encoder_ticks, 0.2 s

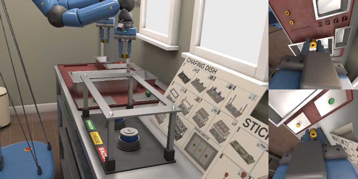R joints 31 34 76 0 -110 -99, 549 -492 229, 0 0 -100, 93 -36 0, 26. L joints -38 43 62 0 -105 105, 544 -148 240, 0 0 -100, 92 -38 0, 26. Torso joints 816. Base. Camera 163 -1677 490, 33 89 -32, 94 -33 4
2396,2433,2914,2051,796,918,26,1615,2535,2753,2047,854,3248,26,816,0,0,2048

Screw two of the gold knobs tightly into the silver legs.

2429,2460,2893,2048,792,884,15,1615,2541,2751,2048,850,3261,15,816,0,0,2048
